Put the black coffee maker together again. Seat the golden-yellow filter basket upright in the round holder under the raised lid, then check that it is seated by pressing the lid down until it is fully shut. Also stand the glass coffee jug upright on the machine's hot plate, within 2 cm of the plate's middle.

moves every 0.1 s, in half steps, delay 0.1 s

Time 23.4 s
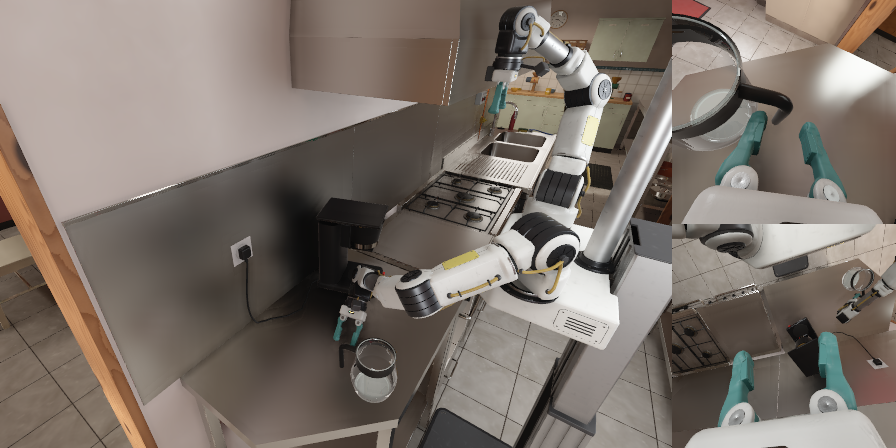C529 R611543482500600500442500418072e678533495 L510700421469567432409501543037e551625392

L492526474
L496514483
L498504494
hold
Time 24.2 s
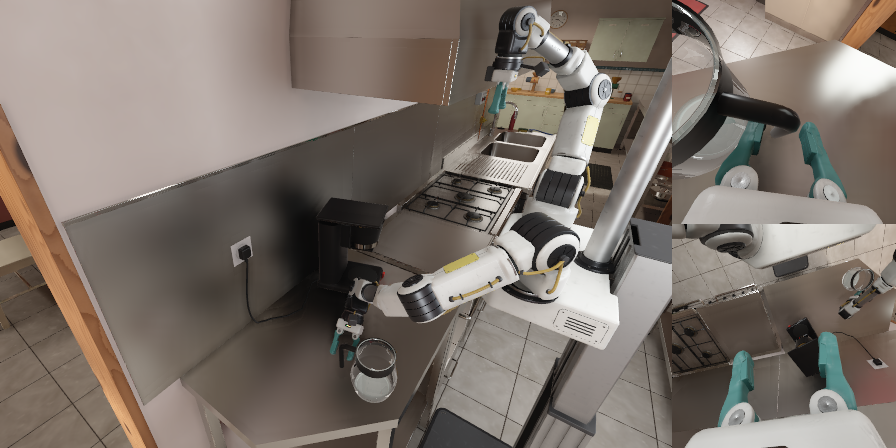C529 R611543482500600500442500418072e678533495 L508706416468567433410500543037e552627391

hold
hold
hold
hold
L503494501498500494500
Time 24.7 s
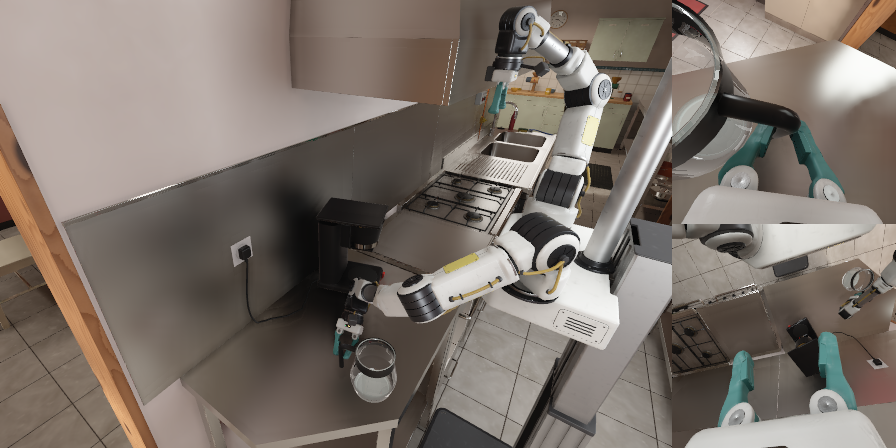C529 R611543482500600500442500418072e678533495 L508706416468567433410500543015e552627391

L504490499495500489500
L506486501493500486500
L507480507491502484500
L514462531495508489500
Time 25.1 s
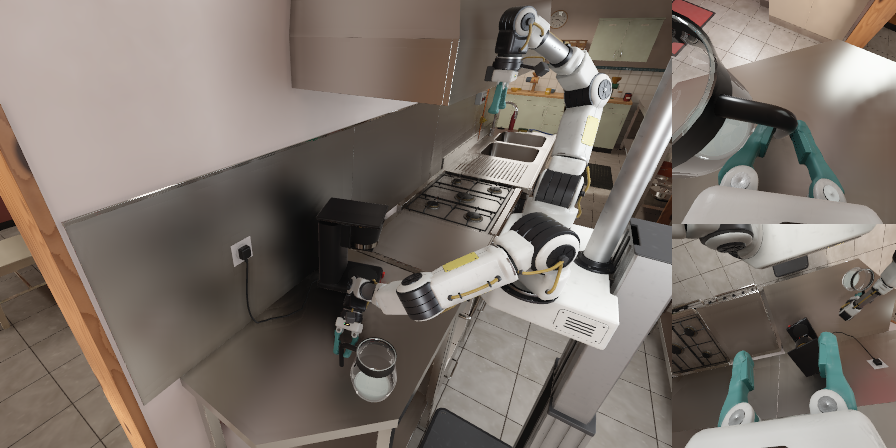C529 R611543482500600500442500418072e678533495 L508705416473567431410508543015e551627392

L523446557498518494500
L535452578499528498500
L544470584499536498500
L550486587497540499500
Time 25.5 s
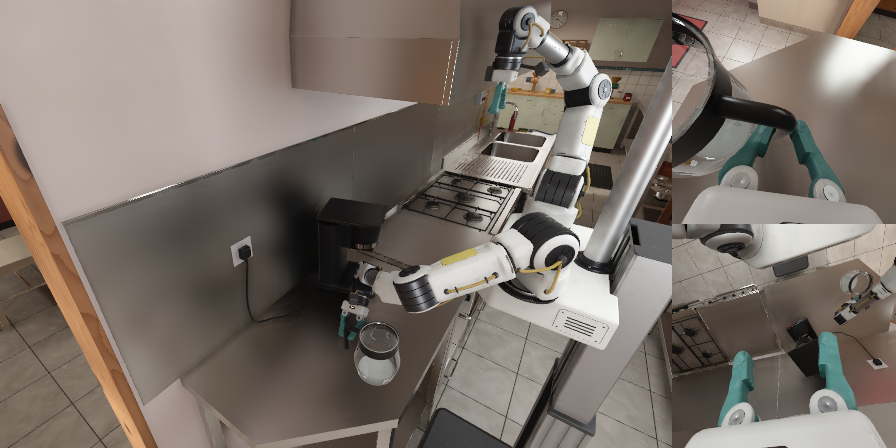C529 R611543482500600500442500418072e678533495 L513697428466567434417512555015e549623395

L550494582499542498500
L551498581499540498500
L551496581499540498500
L553496580499540498500
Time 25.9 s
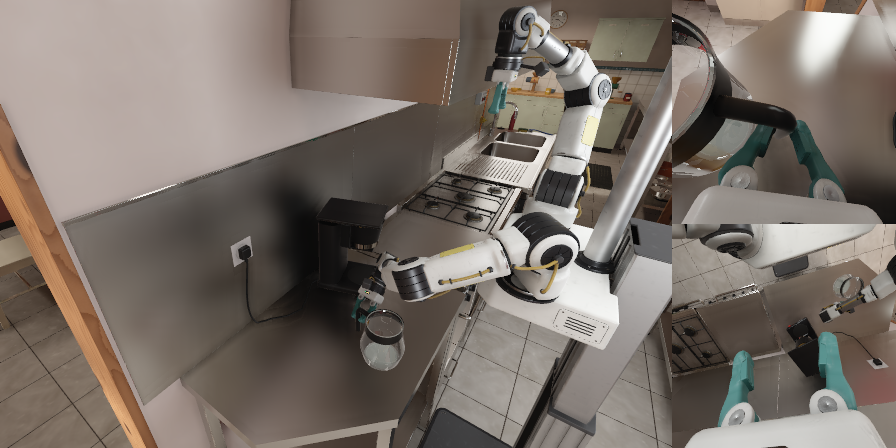C529 R611543482500600500442500418072e678533495 L522696444448566446436512576015e549623402

L552496578500542500500
L554498577500542500500
L555496576499542498500
L554496574499540498500
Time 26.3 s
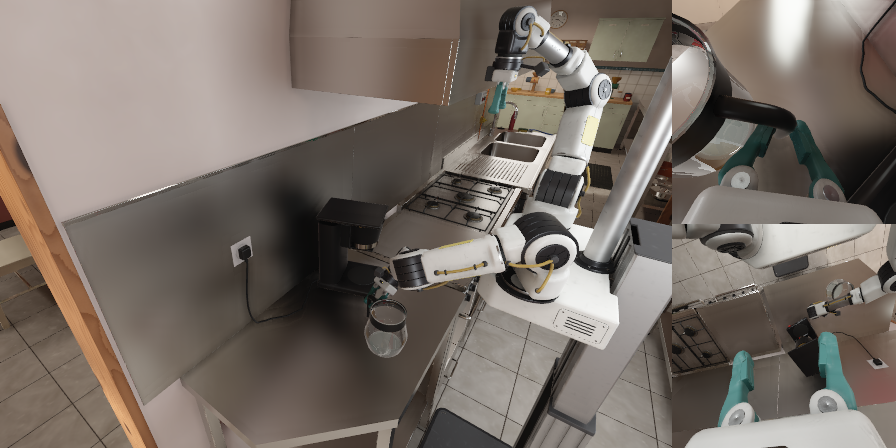C529 R611543483500600500442500418072e678533495 L533696460435566463460512591015e551622411

L552496571500540500500
L553496570500540500500
L554496567499540498500
L553496566499542498500
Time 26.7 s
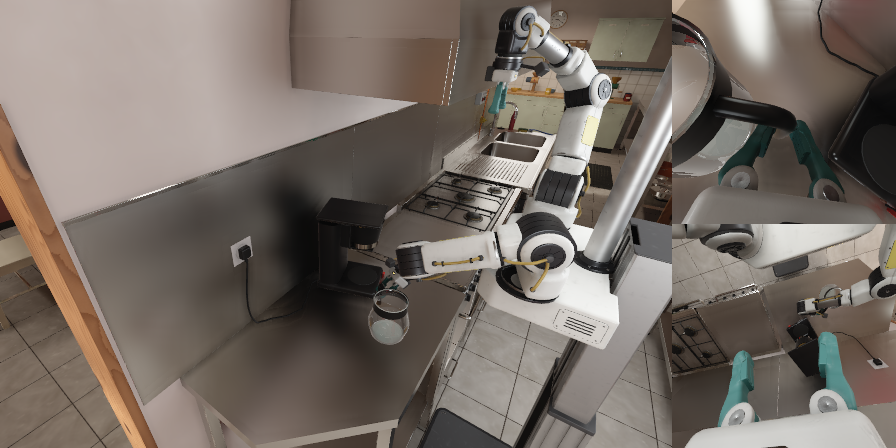C529 R611543483500600500442500418072e678533495 L543695475427566482486512598015e554622420

L552496564498542501500
L551496562498542501500
L549496561500540500500
L547496557499540498500
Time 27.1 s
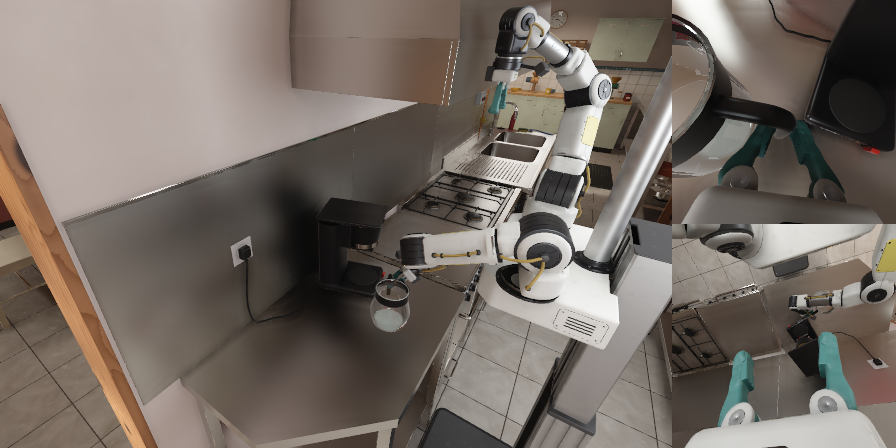C529 R611543483500600500442500418072e678533495 L553695488425566503515512598015e557620427

L546496556499540498500
L546496553498542501500
L545496551498542501500
L541496549498540501500
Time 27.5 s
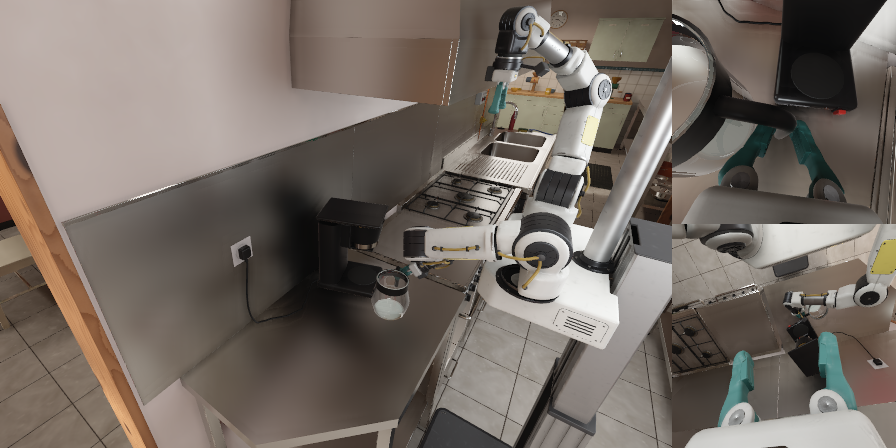C529 R611543483500600500442500418072e678533495 L562695499429566524541512590015e559619433

L539494549500540500500
L537496547500540500500
L533496540500536500500
L524496532498530501500
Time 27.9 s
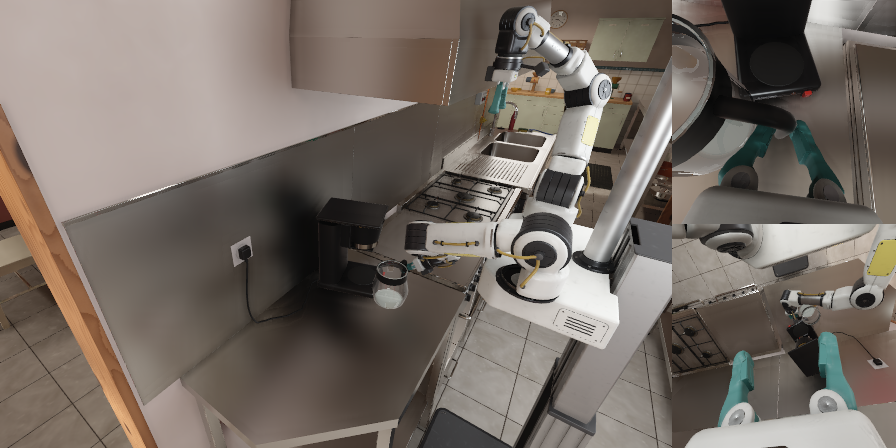C529 R611543483500600500442500418072e678533495 L570695509438566542564512576015e561616436

L518494522498522501500
L510496510
L504496502
hold
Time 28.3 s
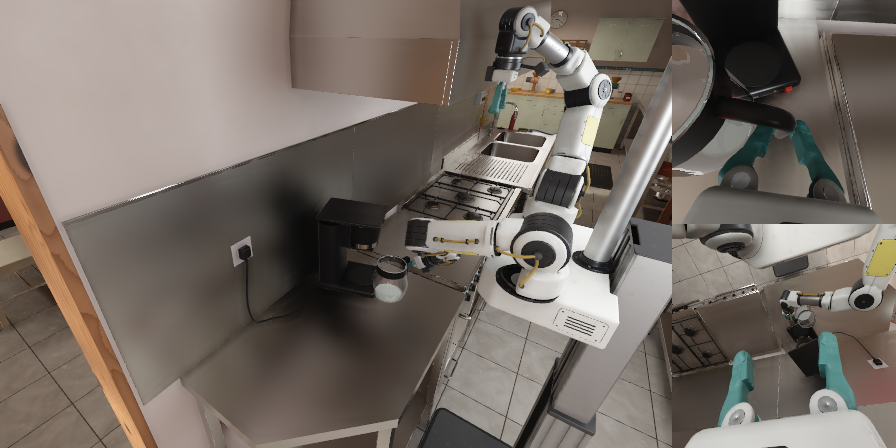C529 R611543483500600500442500418072e678533495 L573695514444567549574512567015e562615438

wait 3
L498496494
hold
hold
L501498497
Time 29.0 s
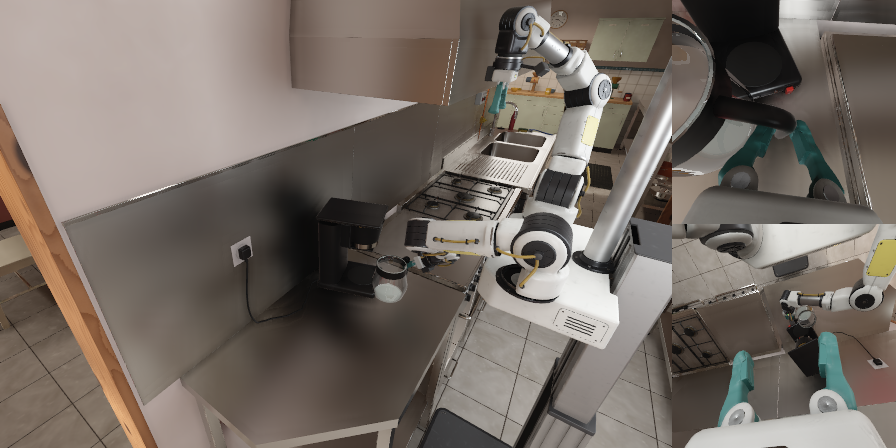C529 R611543483500600500442500418072e678533495 L573695513444567549573512567015e561615437

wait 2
L489496515498500501500
L472494534496500501500
L457494554
L449496567
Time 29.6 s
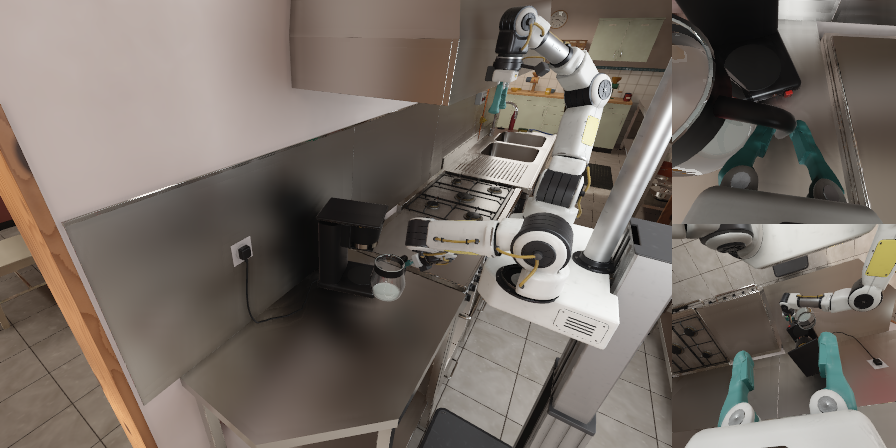C529 R611543483500600500442500418072e678533495 L570695516444567549573512567015e562615438

L445496575
L445494575
L446494574
L450496569
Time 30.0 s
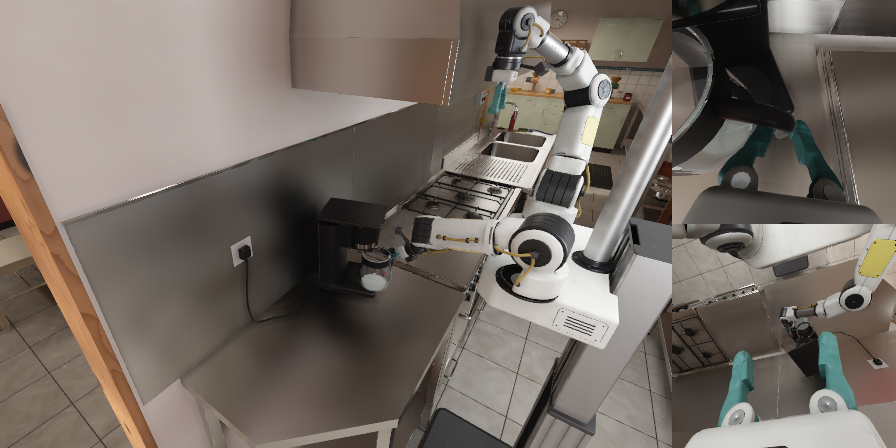C529 R611543483500600500442500418072e678533495 L560695531445568548573513567015e568616444

L463502552
L476508532500502500521
L489506512
L497500502501500502500
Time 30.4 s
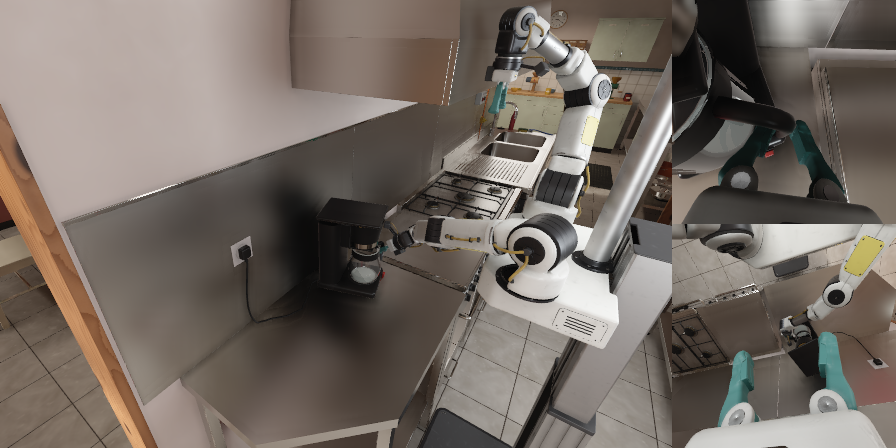C529 R611543483500600500442500418072e678533495 L552696543445568548574512566015e580620450

hold
hold
hold
hold
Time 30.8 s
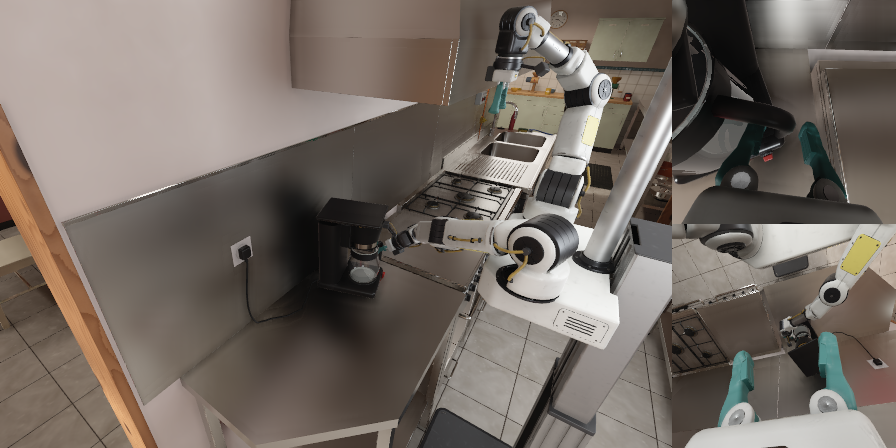C529 R611543483500600500442500418072e678533495 L551696543445568548574512566036e582621451

hold
hold
hold
L509486489
L520472479500500500507
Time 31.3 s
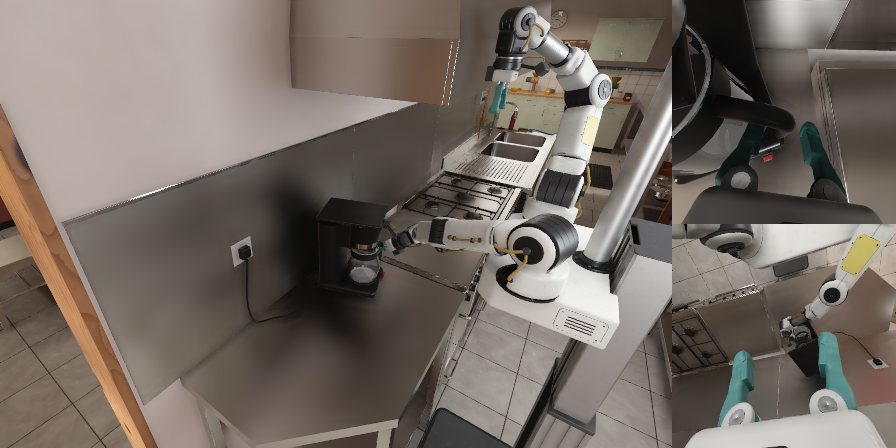C529 R611543483500600500442500418072e678533495 L551696543445568548574513566036e582621451

L533454467
L540444460500500500518
L545434456
L543434460500500500524
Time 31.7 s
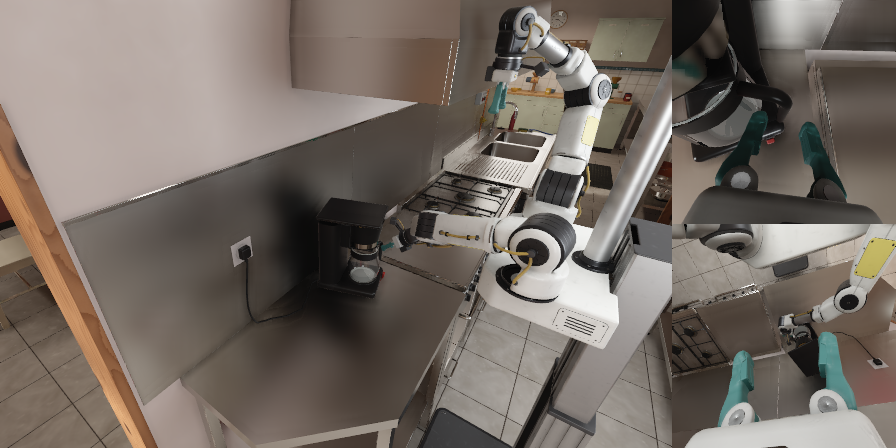C529 R611543483500600500442500418072e678533495 L558688537445568549574513566042e571614447

L534446469
L524462478
L514480488499498498500
hold
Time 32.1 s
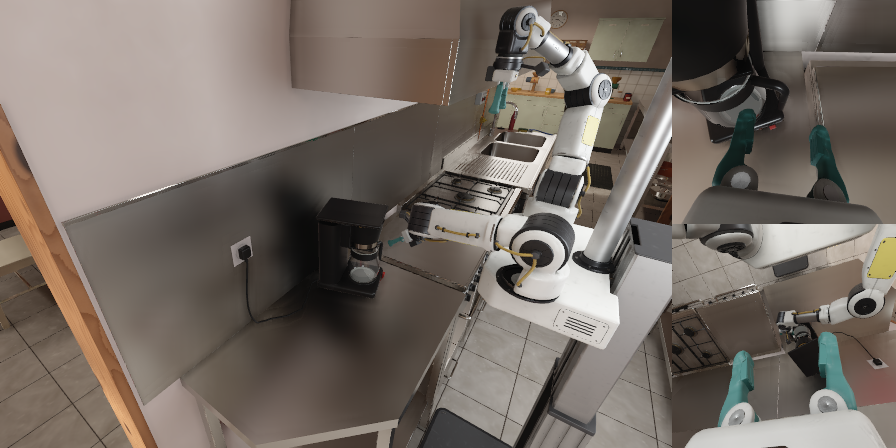C529 R611543483500600500442500418072e678533495 L564678532445567549574512566060e564606443

hold
hold
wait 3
L502496496
hold
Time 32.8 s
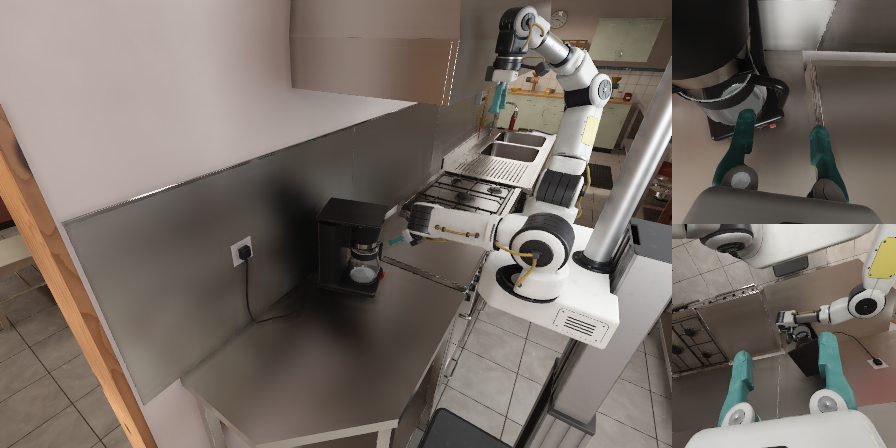C529 R611543483500600500442500418072e678533495 L564678532445568548574512567060e564606443

hold
hold
hold
hold
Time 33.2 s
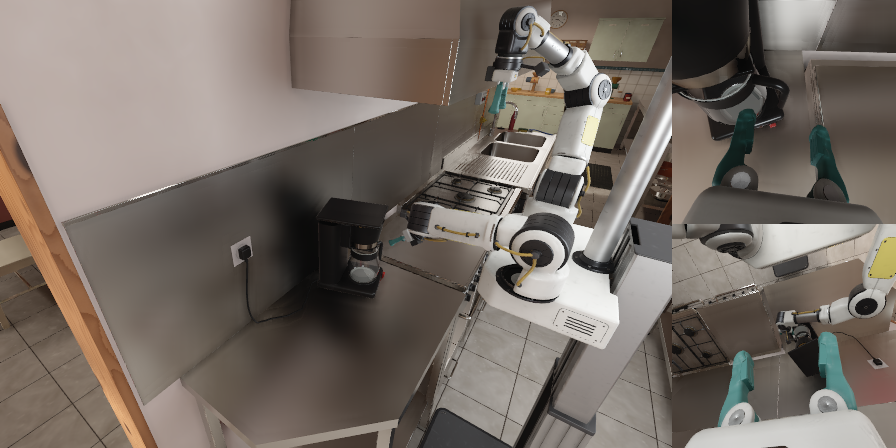C529 R611543483500600500442500418072e678533495 L564678532445568548574512567060e564606443

hold
hold
hold
hold
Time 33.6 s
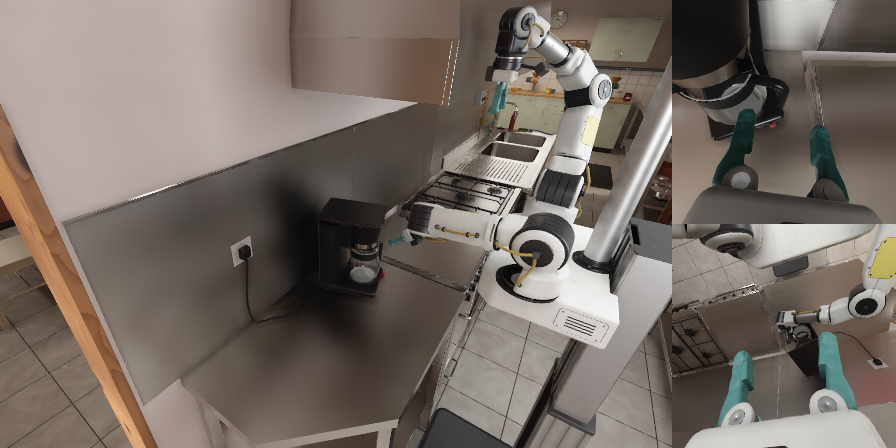C529 R611543483500600500442500418072e678533495 L564678532445568548574512567060e564606443

done
